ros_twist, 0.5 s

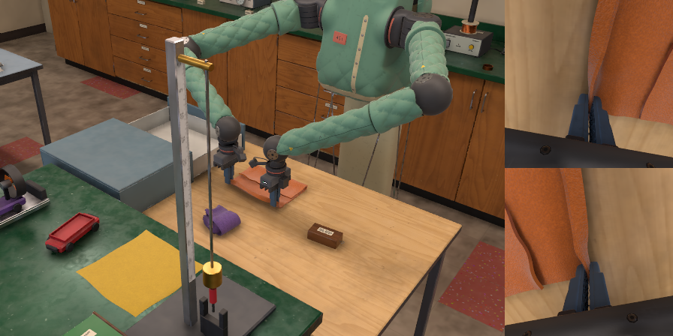R 735 -112 28, -2 0 -100, 100 -1 -2, 4. L 739 102 27, -1 0 -100, -100 1 1, 4. Base. Camera 1967 1014 1065, -66 -55 -51, -64 76 2

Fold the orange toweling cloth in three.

right_twist: {linear: {x: -0.122, y: 0.002, z: 0.105}, angular: {x: 0.00, y: -0.34, z: 0.00}}
right_gripper: {position: 0.004}
left_twist: {linear: {x: -0.123, y: -0.001, z: 0.103}, angular: {x: 0.00, y: -0.33, z: 0.00}}
left_gripper: {position: 0.000}
cmd_vel: {linear: {x: 0.000, y: 0.000}, angular: {z: 0.000}}
